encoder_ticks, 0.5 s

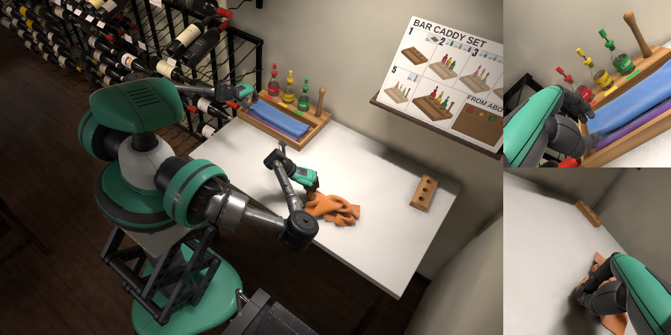R joints 58 63 -71 118 21 -103 110, 479 -338 44, 12 -18 -98, 50 -84 22, 0, tips 14 40 125, 22 43 123, 6 51 126, -10 43 56, -22 42 51. L joints 85 38 -85 99 28 -64 71, 641 88 144, 32 -1 -95, -95 3 -32, 22, tips 15 -28 124, 23 -65 126, 6 -66 125, -10 -40 66, -21 -39 60. Torso joints 236. Base. Camera -306 -697 1169, 49 41 -77, 63 -78 -1
2709,2760,1242,3391,2284,881,3302,0,14,40,125,22,43,123,6,51,126,-10,43,56,-22,42,51,3020,2482,1086,3170,2371,1322,2860,22,15,-28,124,23,-65,126,6,-66,125,-10,-40,66,-21,-39,60,236,0,0,2048

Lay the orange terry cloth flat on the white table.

2716,2670,1208,3371,2205,871,3270,0,21,81,101,17,29,115,4,30,113,-10,44,56,-21,41,51,3021,2482,1087,3171,2372,1322,2860,22,15,-28,124,24,-66,126,6,-66,125,-10,-40,66,-21,-39,59,236,0,0,2048
